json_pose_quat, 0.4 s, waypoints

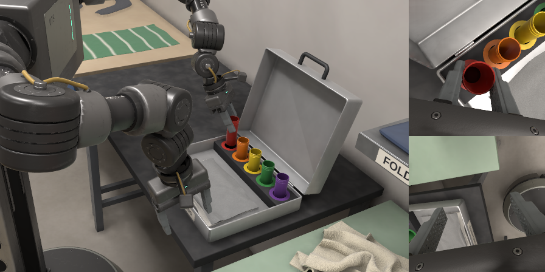R 466 -358 193, 19 11 -97, -84 -50 -23, 85. L 579 136 116, 47 -15 -87, -31 -95 0, 33. Base. Camera 486 -1074 863, 1 84 -55, 100 3 6
{"right": {"position": [0.466, -0.358, 0.193], "rotation": [0.098, -0.864, 0.491, -0.057], "gripper": 0.085}, "left": {"position": [0.579, 0.136, 0.116], "rotation": [0.041, 0.955, -0.152, 0.253], "gripper": 0.033}, "base": [0.000, 0.000, 0.000]}

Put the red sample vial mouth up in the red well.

{"left": {"position": [0.579, 0.137, 0.108], "gripper": 0.000}}
